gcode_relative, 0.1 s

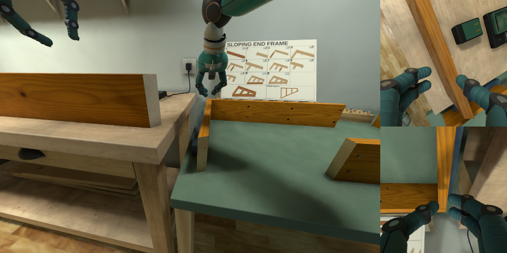R 685 -73 153, 51 -5 -86, 9 100 0, 12, tips 0 -15 145, 12 14 146, -12 14 146. L 522 279 298, 36 1 -93, 78 -56 29, 36, tips 0 27 146, 12 -26 146, -12 -26 147. Base. Head 0 25. Camera 199 0 234, 91 0 -42, 0 -100 0

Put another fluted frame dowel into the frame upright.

T1 G91 G1 X0.0 Y0.0 Z0.0 A0.0 B0.0 C0.0 S12.6
T2 G91 G1 X0.0 Y0.0 Z0.0 A0.0 B0.0 C0.0 S36.5
M100 (base) -2.5 -14.5 1.1
